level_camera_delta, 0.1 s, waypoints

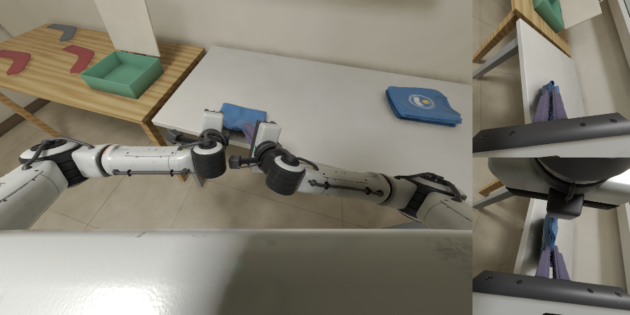R 36 394 360, -22 44 87, 16 -86 48, 7. L -79 391 392, -10 46 88, 16 -87 47, 7. Base. Head 0 58. Camera 1267, 0 85 53, 100 0 0

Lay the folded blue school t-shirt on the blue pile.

R500495501496500501499 L501495502496500501499 B500500500 E498499
